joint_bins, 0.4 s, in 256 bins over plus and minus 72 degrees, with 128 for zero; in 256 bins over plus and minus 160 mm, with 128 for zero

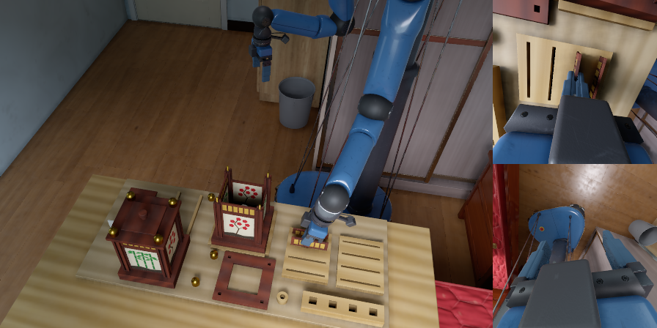R joints 2 -19 128 0 -109 -3, 311 -225 983, 0 0 -100, 0 -100 0, 94. L joints 43 6 74 14 -77 -76, 406 450 828, 21 -12 -97, -51 -86 0, 4. Torso joints 827. Base. Camera 814 1092 1940, -22 -65 -72, -95 32 0

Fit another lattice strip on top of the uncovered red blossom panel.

128 128 128 128 128 128 255 121 124 159 127 104 141 0 128 128 128 128
